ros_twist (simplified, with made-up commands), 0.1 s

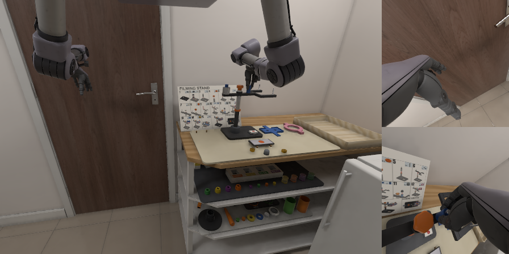R 456 -474 296, -1 1 -100, 71 -70 -2, 13, tips 15 31 123, 21 58 125, 5 58 125, -12 43 55, -28 40 50. L 592 425 272, 0 0 -100, -100 0 0, 96, tips 15 12 123, 26 -105 124, 5 -106 125, -16 -106 122, -40 -102 103. Base. Camera -480 37 471, 91 -17 -38, -19 -98 1

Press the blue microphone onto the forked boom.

right_twist: {linear: {x: 0.000, y: 0.000, z: 0.000}, angular: {x: 0.00, y: 0.00, z: 0.00}}
right_gripper: {position: 0.000}
right_thumb: {thumb_x: -0.041, thumb_y: -0.180, thumb_z: 0.136}
right_index: {index_x: 0.010, index_y: 0.106, index_z: 0.060}
right_middle: {middle_x: 0.000, middle_y: 0.097, middle_z: 0.055}
right_ring: {ring_x: 0.000, ring_y: 0.000, ring_z: 0.000}
right_little: {little_x: 0.000, little_y: 0.000, little_z: 0.000}
left_twist: {linear: {x: 0.000, y: 0.000, z: 0.000}, angular: {x: 0.00, y: 0.00, z: 0.00}}
left_gripper: {position: 0.096}
left_thumb: {thumb_x: 0.000, thumb_y: 0.000, thumb_z: 0.000}
left_index: {index_x: 0.000, index_y: 0.000, index_z: 0.000}
left_middle: {middle_x: 0.000, middle_y: 0.000, middle_z: 0.000}
left_ring: {ring_x: 0.000, ring_y: 0.000, ring_z: 0.000}
left_little: {little_x: 0.000, little_y: 0.000, little_z: 0.000}
cmd_vel: {linear: {x: 0.000, y: 0.000}, angular: {z: 0.00}}
